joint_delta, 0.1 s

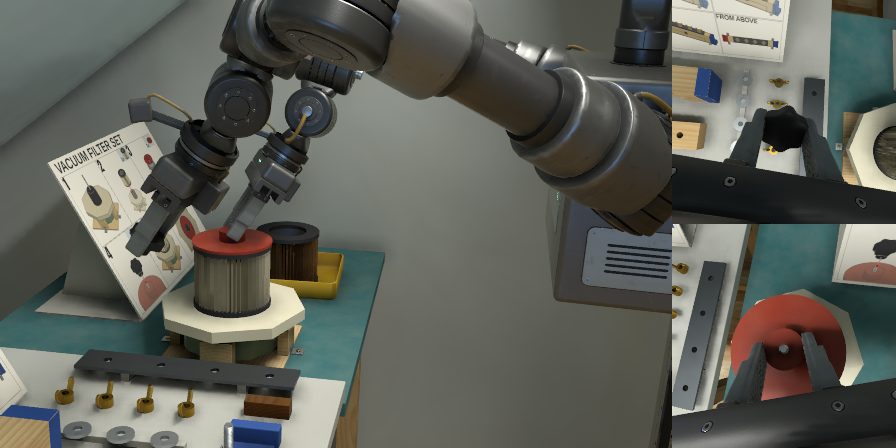R joints 109 11 -108 103 -59 -15 -23, 595 -13 199, 50 23 -83, 42 -91 0, 36. L joints 124 37 -118 112 -64 -9 160, 608 267 266, 55 1 -84, -5 -100 -4, 35. Torso joints 625. Base. Camera 207 1125 575, 19 -94 -29, -98 -21 4

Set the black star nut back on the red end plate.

R499500500500501499499524 L500500500499500500500490 B500500500
